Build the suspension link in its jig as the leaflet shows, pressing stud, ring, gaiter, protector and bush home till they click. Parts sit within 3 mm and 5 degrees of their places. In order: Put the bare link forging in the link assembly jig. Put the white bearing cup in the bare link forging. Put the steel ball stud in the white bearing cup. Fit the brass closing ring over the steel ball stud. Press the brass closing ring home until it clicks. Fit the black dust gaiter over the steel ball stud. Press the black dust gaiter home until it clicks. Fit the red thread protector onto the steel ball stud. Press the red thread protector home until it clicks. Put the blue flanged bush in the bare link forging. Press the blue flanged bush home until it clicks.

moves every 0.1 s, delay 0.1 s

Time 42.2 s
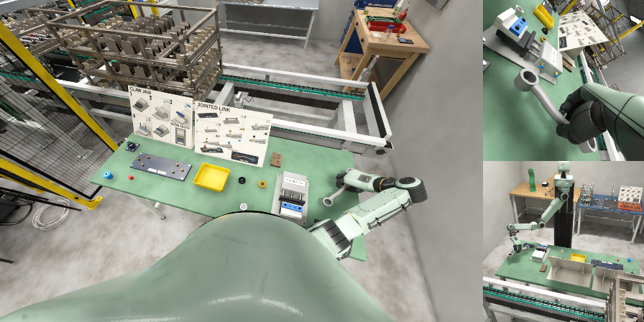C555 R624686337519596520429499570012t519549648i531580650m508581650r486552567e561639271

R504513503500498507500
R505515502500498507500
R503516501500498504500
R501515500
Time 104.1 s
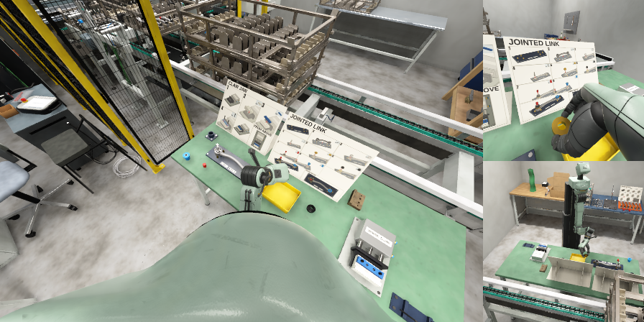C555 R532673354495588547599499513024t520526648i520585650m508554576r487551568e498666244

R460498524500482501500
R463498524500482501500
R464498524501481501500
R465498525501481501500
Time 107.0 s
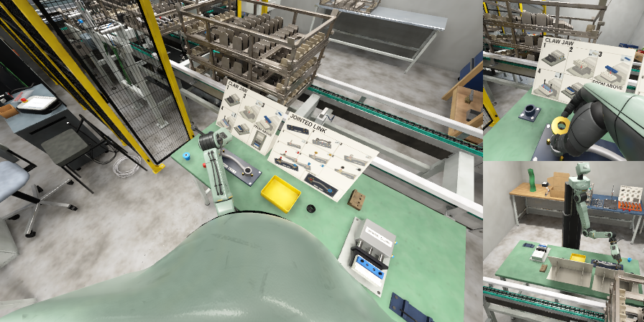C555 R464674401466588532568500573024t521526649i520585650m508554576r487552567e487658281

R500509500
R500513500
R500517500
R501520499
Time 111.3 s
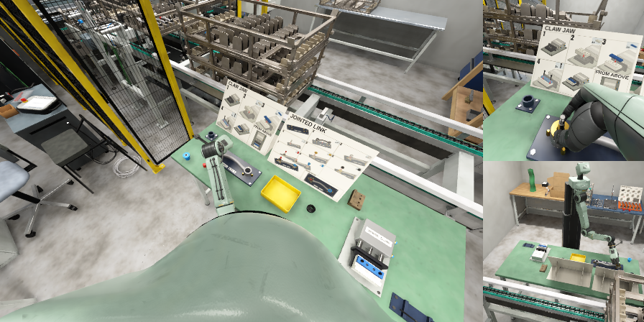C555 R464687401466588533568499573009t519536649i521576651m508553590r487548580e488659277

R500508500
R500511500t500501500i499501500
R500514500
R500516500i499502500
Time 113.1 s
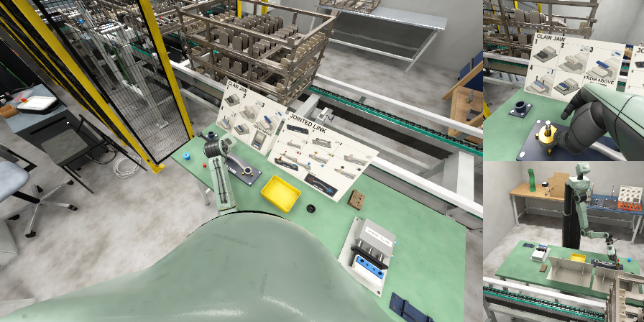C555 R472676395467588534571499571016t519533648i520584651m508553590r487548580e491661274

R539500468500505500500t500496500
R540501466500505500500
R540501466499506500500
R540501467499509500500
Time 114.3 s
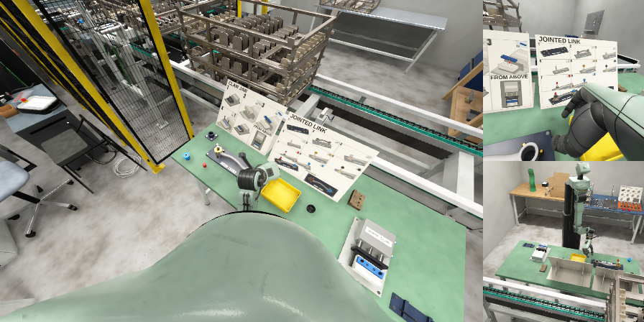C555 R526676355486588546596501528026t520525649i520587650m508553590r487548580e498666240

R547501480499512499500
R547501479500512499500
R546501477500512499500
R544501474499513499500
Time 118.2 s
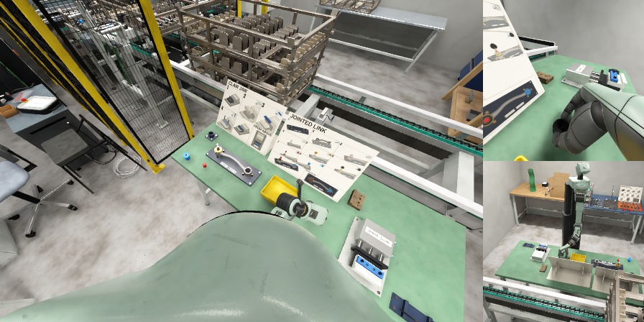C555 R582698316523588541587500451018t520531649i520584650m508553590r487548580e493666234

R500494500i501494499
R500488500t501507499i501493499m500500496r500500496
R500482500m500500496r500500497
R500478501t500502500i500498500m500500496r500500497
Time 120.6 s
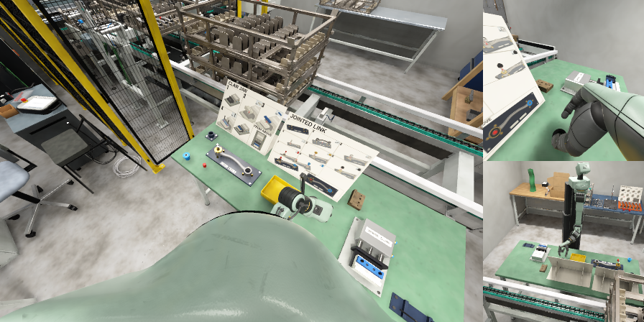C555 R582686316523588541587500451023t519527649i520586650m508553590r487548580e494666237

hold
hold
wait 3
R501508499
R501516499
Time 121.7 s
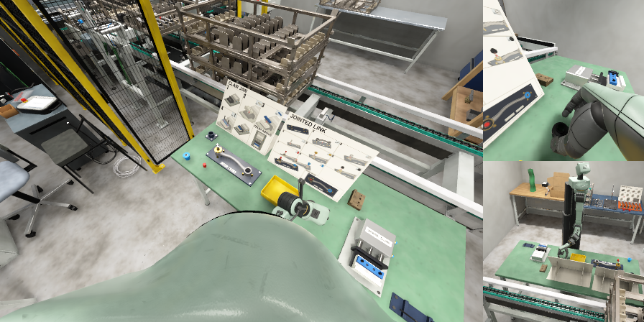C555 R583697315523588541587500451030t519522649i519590650m508553590r487548580e493666234

R500507500
hold
hold
Rt499506500i500495500
Rt500507500i501494500
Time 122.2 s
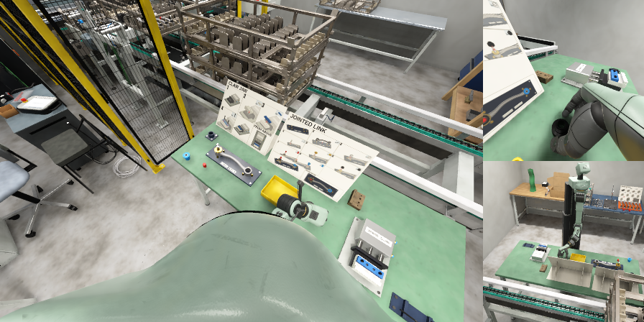C555 R583699315523588541587500451030t520522649i519590650m508553590r487548580e492666234

Rt500507500i501494500
R500501500t499506500i500493500
Rt499505500i500494500
Rt499501499i500498499
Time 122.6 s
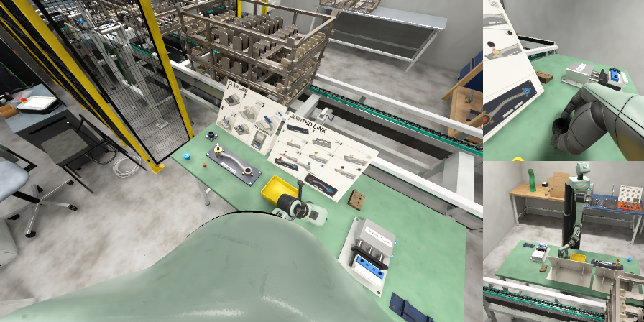C555 R583699315523588541587500451021t521528649i520584650m508553589r487548580e492666234

Rt499505499i501495499m500500499r500500499
Rt499509498i501492498m500500496r500500497
Rt499512498i501489498r500500496
Ri501490498m500500496
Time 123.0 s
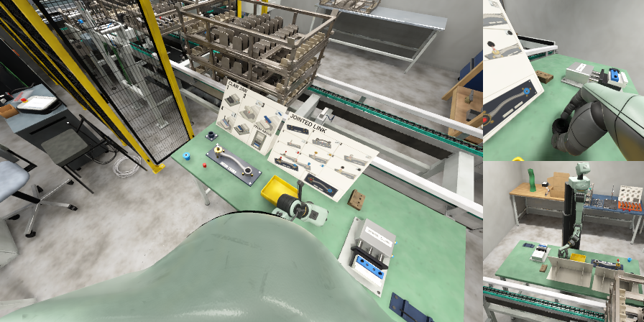C555 R583699315523588541587500451020t521528649i520582650m508553588r487549578e492666234

R500497500t500512498m500500496r500500497
R500492500m500500496r500500497
R501485500t501510498i501491498m500500496r500500497
R500479500t501507499i501494499m500500496r500501497
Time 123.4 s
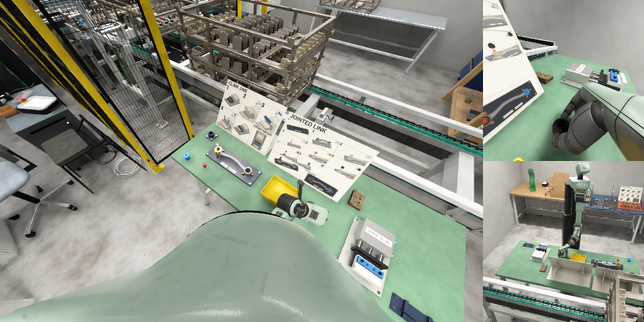C555 R583698315523588541587500451019t520529649i520582650m508553583r487549574e492666234

R500478500t501505499i501495499r500501497
R500481500m500500499r500501498
R500487500m500500501r500501500
Rt500506499
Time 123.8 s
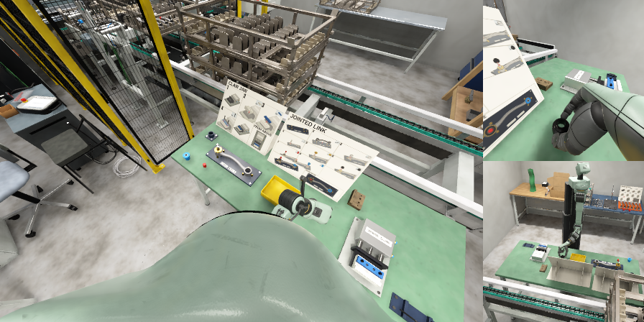C555 R583689315523588541587500451020t520528649i520582650m508553579r487550570e494666236

hold
Rm500500501
hold
R500496501
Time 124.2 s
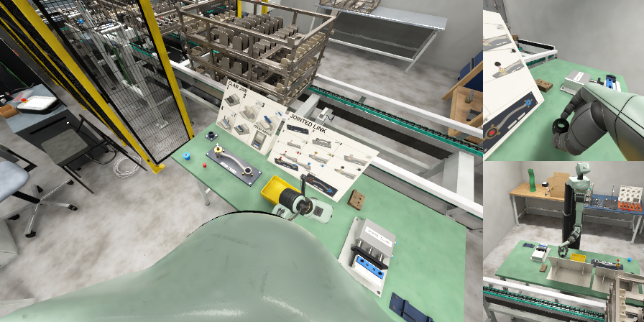C555 R583687315523588541587500451020t520528649i520582650m508553580r487550571e494666236

R500488501500499500500
R498481503500498500500
R495477507500496500500
R490480516500493500500
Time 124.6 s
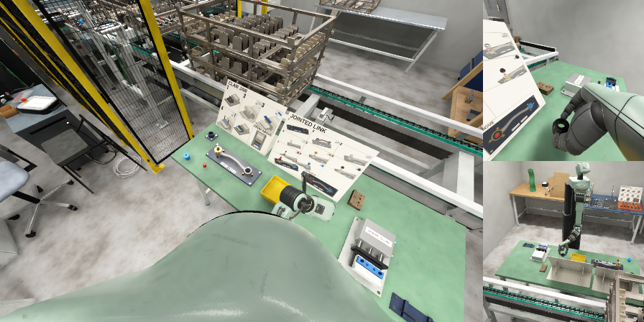C555 R582681316522588542588500453020t520528649i520582650m508553580r487550571e495666237

R483487526500490500500
R476493533500488500500
R469496536500486500500t501507499
R463498535500485501500i501493499m500500499
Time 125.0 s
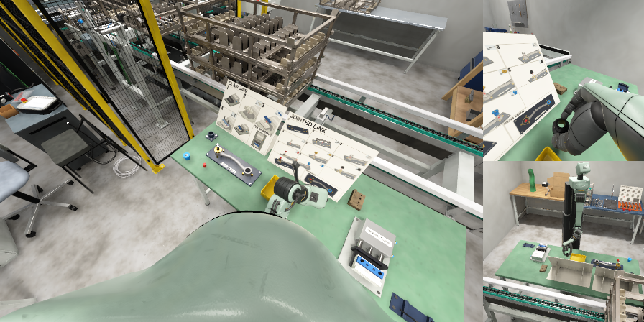C555 R573676328516588544595499468020t520528649i520582650m508553580r487550571e497666241

R459498532500485501500t502509498i501492498m500500498r500500499
R457498529501485501500t502509498i501491498m500500497r500501498
R456498527501485501500t502510498i501490498m500501497r500501497
R454498525500485501500t501511498i501489498
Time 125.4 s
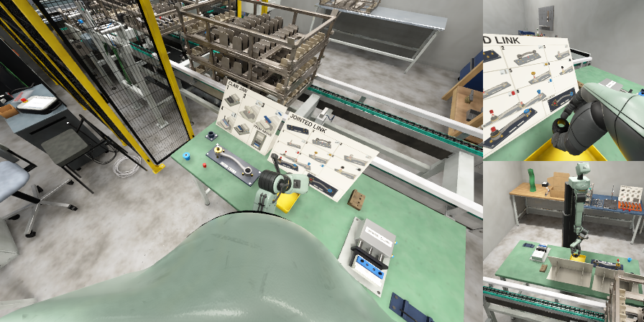C555 R554675343505588547599499489019t521529649i520582650m509553578r487551570e498666242

R453497523500485501500
R453497523501484501500m500500499
R454497523501483501500
R456498523500482501500
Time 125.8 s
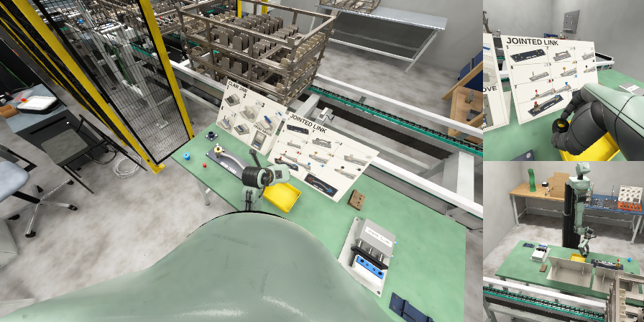C555 R533674353495588547599499513020t521529649i520582650m509554576r487551568e498666243

R458498524500481501500
R460498525501481501500
R463498526501481501500
R463497527500481501500
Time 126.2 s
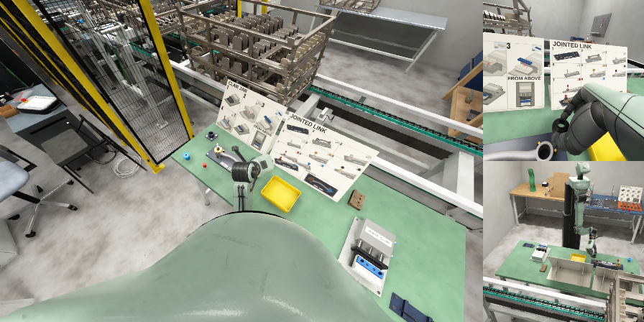C555 R514673364482588543592500540020t521529649i520582650m509554576r487551568e498666248

R460498528500482501500
R459497530501484501500
R458497531501487500500
R458497531500490500500
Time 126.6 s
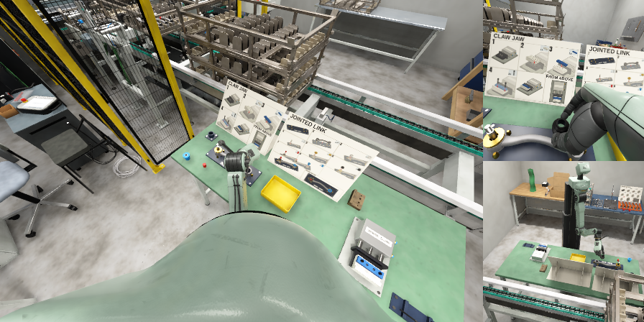C555 R498672375472588538580500560020t521529649i520582650m509554576r487551568e497665257

R459497530500491501500
R463497527501493501500
R470498522501495501500
R477498517500496501500
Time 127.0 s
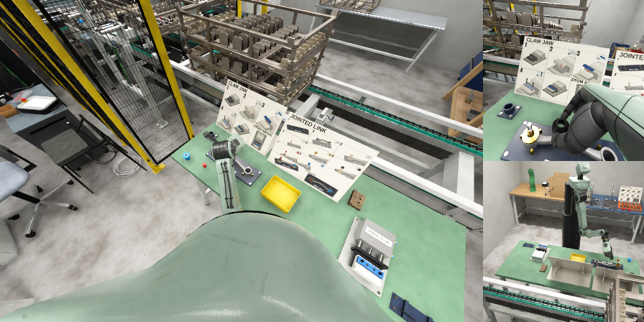C555 R478670389467588533571500571020t521529649i520582650m509554576r487551568e493662270

R484499512500497500500
R491500507501498500500t499510498i501491498r500500499
R496499503t499509498i501492498
Rt500505499i501495499m500500501r500500501
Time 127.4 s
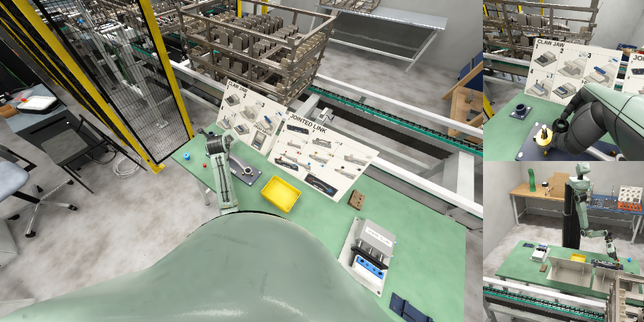C555 R472670394466588532568500573020t520529649i520582650m509554576r487551568e491660275

Rm500499502r500499502
Rm500499503r500499503
R498501502m500499503
R494502506
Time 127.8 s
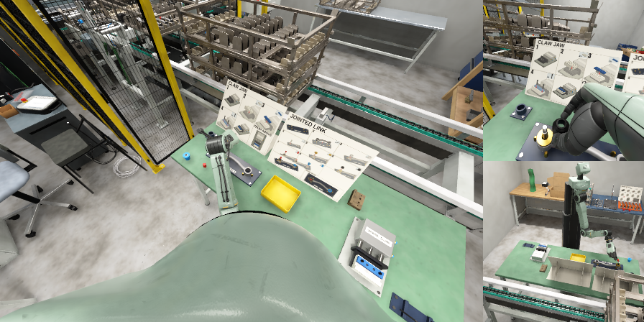C555 R472670394466588532568500573020t520529649i520582650m509553578r487550570e491660276

R489503509
R486503512
R487503513
R489505510m500500501r500500501
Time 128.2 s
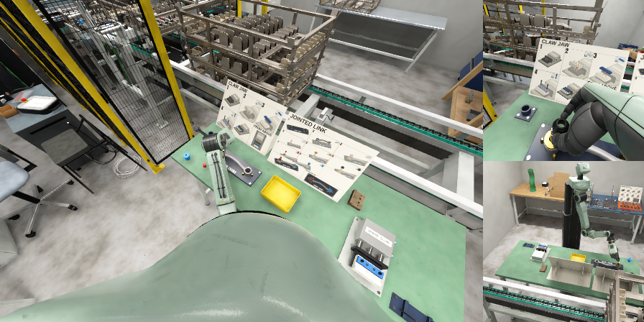C555 R467671399466588532568500573020t520529649i520582650m509553580r487550570e489659279

R492507506
R497508502
R500510500i500495499
R501512500
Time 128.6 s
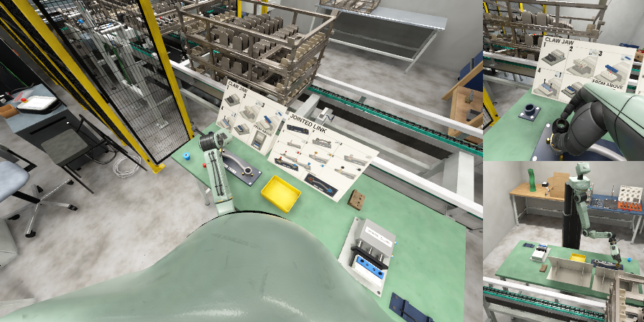C555 R464675401466588532568500573020t520529649i520582650m509553580r487550571e488658281

R500514500
R500517500
R500518500
R500516500
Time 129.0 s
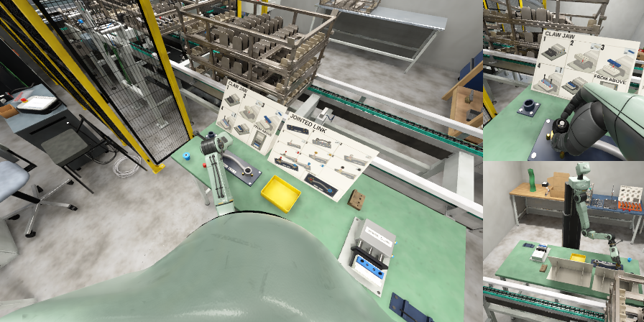C555 R464682401466588532568500573020t520529649i520582650m509553580r487550571e488659279

R500511500
R500508499
R500505500
R500502500
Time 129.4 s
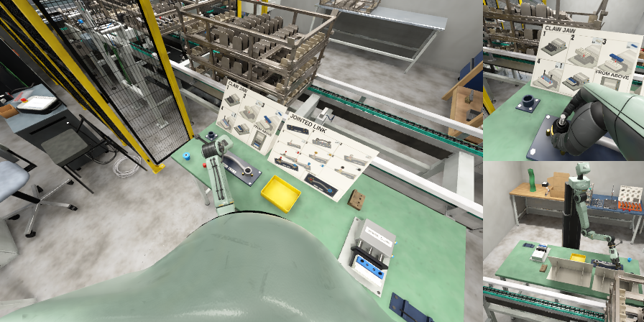C555 R464686401466588532568500573019t520529649i520582650m509553581r487550571e488659277

hold
Rt501507499i501493499m500500499
Rt501508498i501492498m500501498r500500499
Rt500504499i500496499m500500499
Rt499500500i500501500m500500501r500500501
Rt500499500r500500501
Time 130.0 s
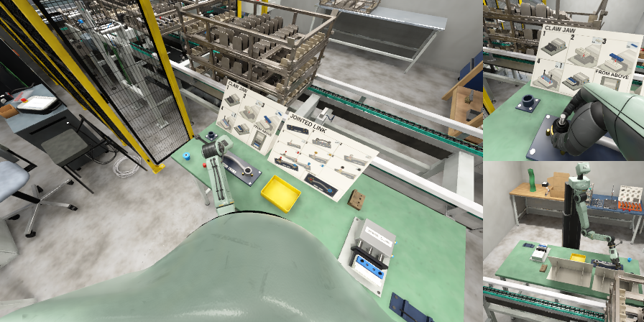C555 R464687401466588532568500573020t521528649i520583650m509553579r487550571e489659277

Rt500499500i500501500
Rt500499500i500501500
Rt500498500i500501500
R500498500i500502500
R500495500m500500501r500500501
R500494500t499504500i500495500m499500509r500498508
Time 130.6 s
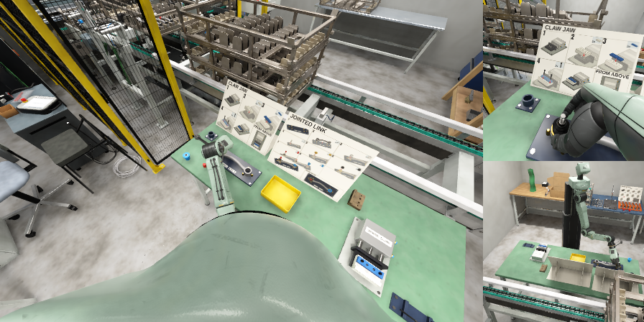C555 R464687401466588532568500573024t521526649i520585650m509553580r487550572e489659277

Rt499505500
Rt499505500i501494500
Rt499504500i500498500m500500502
Rt500503500i501495499
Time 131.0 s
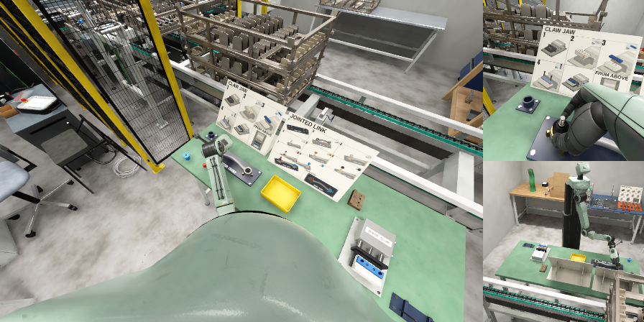C555 R464685401466588532568500573018t520530649i520582651m508553589r487548579e488659277

Rt501508498i501489497m500500497r500500498
Rt501514496i502483495m500500496r500500496
Rt501515496i502483496m500500496
R500502500t502516496i503483496m500500496r500500496
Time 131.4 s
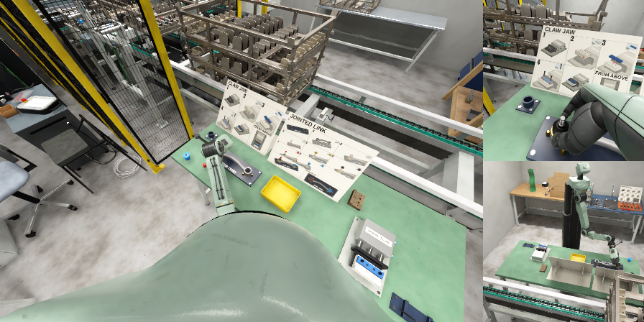C555 R464685401466588532568500573016t520531648i520580650m508553587r487548577e488659277

R500505500m500500496r500500497
R500509500t502517496i503482495m500500496r500500497
R500512500m500500496r500501497
R499515500m500500496r500501497
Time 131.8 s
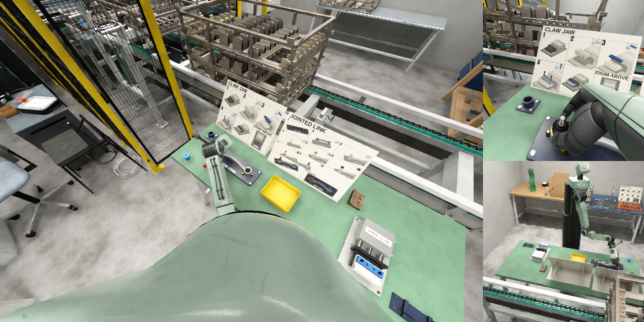C555 R464686402465588533568499573016t521531648i521579650m508553582r487548573e488659278

R499517500t500517496m500500497r500501497
R499518500m500501497r500501497
hold
hold
